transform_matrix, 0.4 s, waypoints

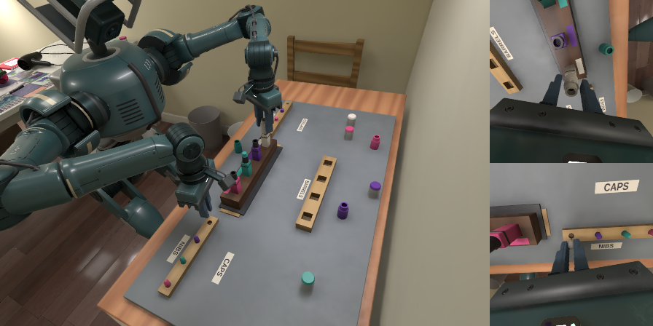R 430 -199 75, -1 0 -100, 17 -99 0, 10. L 459 103 125, -1 1 -100, -86 51 1, 34. Base. Camera 752 -512 604, -39 63 -67, 89 43 -11
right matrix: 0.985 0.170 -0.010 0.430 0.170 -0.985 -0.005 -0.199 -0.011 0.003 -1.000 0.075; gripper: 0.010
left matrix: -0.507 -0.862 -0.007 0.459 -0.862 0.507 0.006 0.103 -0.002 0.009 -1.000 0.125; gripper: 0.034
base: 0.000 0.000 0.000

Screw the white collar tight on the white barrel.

right matrix: 0.986 0.166 -0.007 0.430 0.166 -0.986 -0.005 -0.199 -0.008 0.003 -1.000 0.075; gripper: 0.000
left matrix: -0.508 -0.861 -0.006 0.459 -0.861 0.508 0.006 0.102 -0.002 0.008 -1.000 0.125; gripper: 0.012
